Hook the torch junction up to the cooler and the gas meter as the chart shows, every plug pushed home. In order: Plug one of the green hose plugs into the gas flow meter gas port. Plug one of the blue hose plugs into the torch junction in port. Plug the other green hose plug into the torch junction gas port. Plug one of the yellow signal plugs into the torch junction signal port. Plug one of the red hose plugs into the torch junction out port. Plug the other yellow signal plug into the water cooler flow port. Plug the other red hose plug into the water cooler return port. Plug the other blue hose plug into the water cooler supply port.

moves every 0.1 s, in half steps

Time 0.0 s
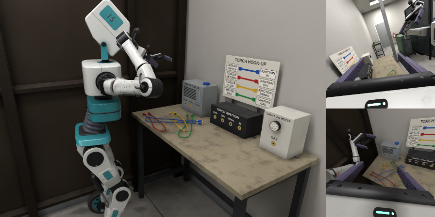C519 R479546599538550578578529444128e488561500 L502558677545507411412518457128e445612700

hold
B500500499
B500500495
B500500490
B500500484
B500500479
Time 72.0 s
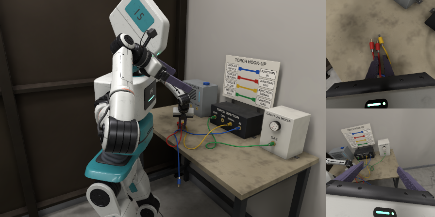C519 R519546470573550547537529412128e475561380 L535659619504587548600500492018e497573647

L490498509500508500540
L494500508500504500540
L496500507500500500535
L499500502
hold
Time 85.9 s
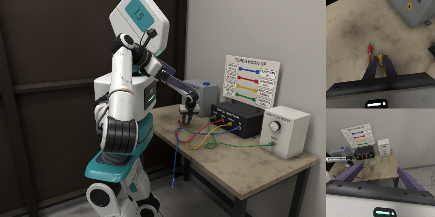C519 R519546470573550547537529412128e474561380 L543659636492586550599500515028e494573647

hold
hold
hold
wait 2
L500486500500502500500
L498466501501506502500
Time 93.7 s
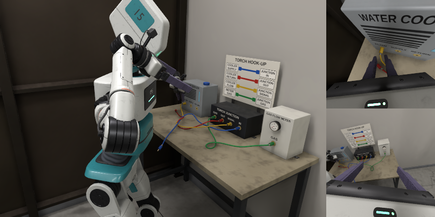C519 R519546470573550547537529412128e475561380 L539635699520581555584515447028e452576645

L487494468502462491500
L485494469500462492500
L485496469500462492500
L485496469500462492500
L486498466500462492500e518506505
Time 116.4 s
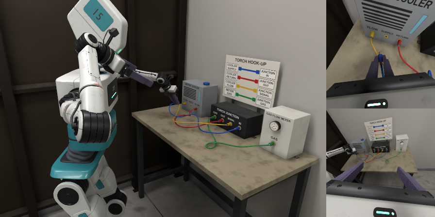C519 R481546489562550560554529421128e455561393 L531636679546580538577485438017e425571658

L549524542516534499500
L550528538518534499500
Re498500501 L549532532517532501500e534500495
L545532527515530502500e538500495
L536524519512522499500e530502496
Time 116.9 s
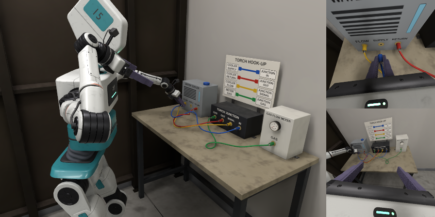C519 R481546489562550560554529421128e455560393 L544644688556575535555497417017e433572657

L522520511508514500500e518502497
L512510505506508500500
L505504503502504499500
hold
L500500500
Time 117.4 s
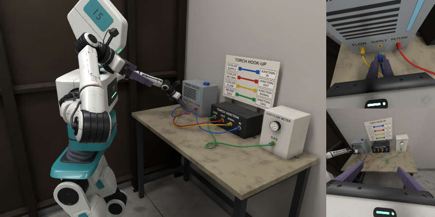C519 R481546489562550560554529421128e455561393 L546647690558574534551500414017e436572657

hold
hold
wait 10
L516500506501502502500
L532498512
L535498513
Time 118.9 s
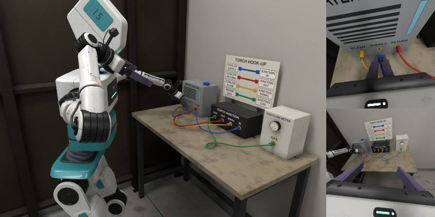C519 R481546489562550560554529421128e455561393 L550646691558574534550500414017e440572656

L527500513
L515504510
L506506507
L507504504
L510500506
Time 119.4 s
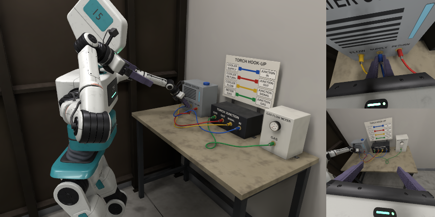C519 R480546489562550560554529421128e455561393 L553647693558574534550500414017e445573654

hold
hold
hold
L522500512
L536500519
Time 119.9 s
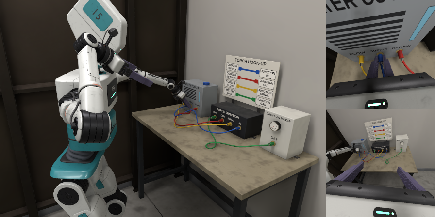C519 R480546489562549560554529421128e455561393 L555647694557575533550500414017e447573653

L534500517
L527500513
L512500507
L499498498
L497498497
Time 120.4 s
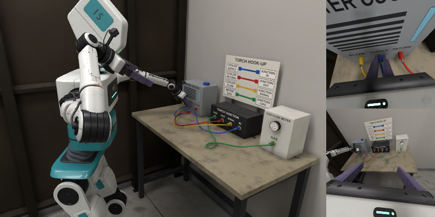C519 R481546489562550560554529421128e455561393 L556647694557574534551500414017e448574653

hold
L499498496
hold
L499498496500500500512
hold
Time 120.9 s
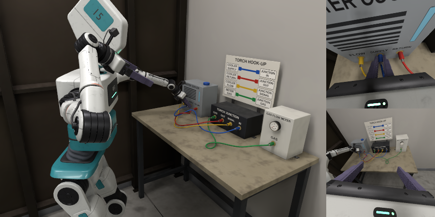C519 R481546489562550560554529421128e455561393 L556647694557574534551500414017e448574653

hold
hold
L497498497
hold
L498500499
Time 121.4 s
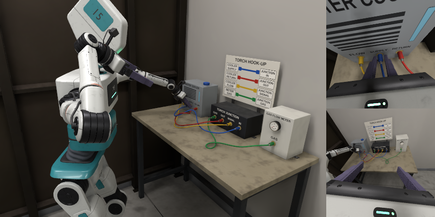C519 R481546489562550560554529421128e455561393 L555647694558574534551500414029e447573653

L490490494
L483478490
L468458482
L453440474500500500540
L446430470500500500540
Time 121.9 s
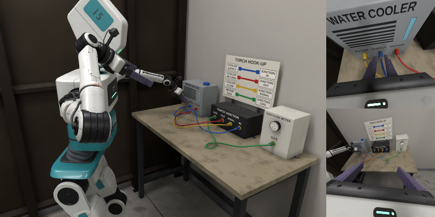C519 R481546489562550560554529421128e455561393 L547636689558574535551501414029e437571656

L443430468500500500540
L443430468499500502540
L443430468499500502521
L445432468
L451440472
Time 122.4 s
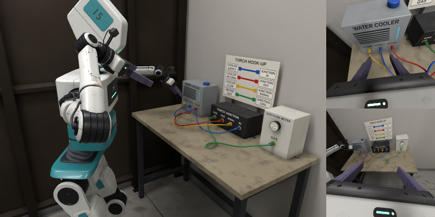C519 R481546489562550560554529421128e455561393 L532617680558574535551501414069e419571658

L468460482
L485482492
L495496497
L499500498
hold
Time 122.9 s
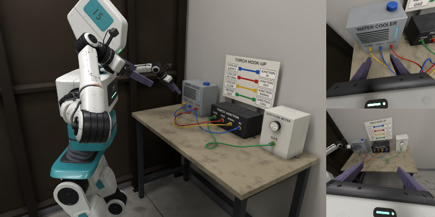C519 R481546489562550560554529421128e455561393 L529613678557574534551501414071e415572658

hold
hold
hold
hold
hold
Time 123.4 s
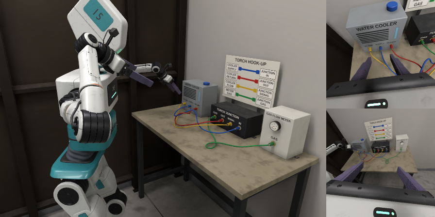C519 R481546489562550560554529421128e455561393 L529613678557575534551501414071e416572658

done
